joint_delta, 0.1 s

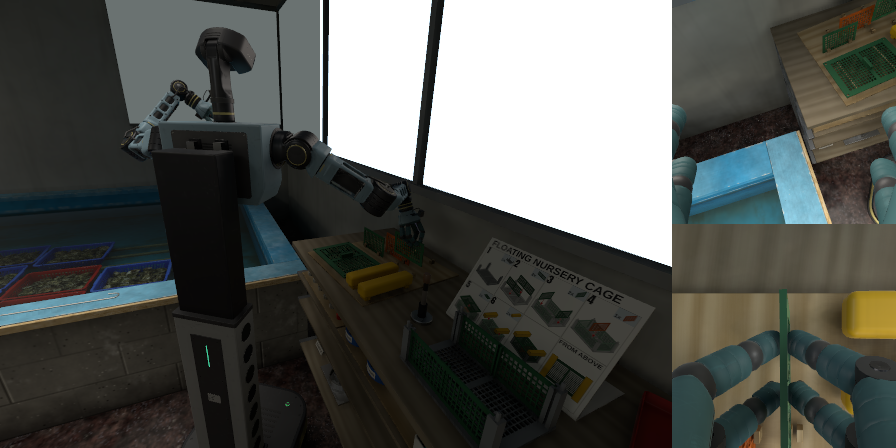R joints 12 57 -9 75 -145 98 39, 372 -604 158, -25 -34 -90, -69 72 -8, 0, tips 18 -7 131, 19 8 131, -19 9 131, -19 -6 130. L joints 65 65 -21 95 -67 91 -131, 493 275 588, 37 -71 -60, -93 -33 -17, 112, tips 19 66 131, 19 -66 131, -19 -66 131, -19 66 131. Torso joints 891. Base. Camera -798 -545 641, 92 21 -34, 23 -97 2

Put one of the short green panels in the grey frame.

R397615562556619472461500t500510496i500486493m500484492r500514493 L499501501501501499500500 B500500500
